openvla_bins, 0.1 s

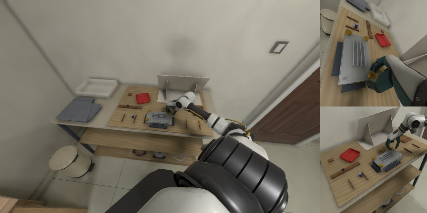R 87 47 844, 0 70 71, -77 -45 45, 31, tips 15 24 124, 24 70 125, 6 70 125, -10 40 63, -22 39 57. Base. Head -39 45. Camera 719, 0 -70 -72

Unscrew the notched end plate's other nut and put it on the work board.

128 128 128 128 149 150 84 128 128 128 128 128 128 128 128 128 128 128 128 128 128 128 128 128 128 128 128
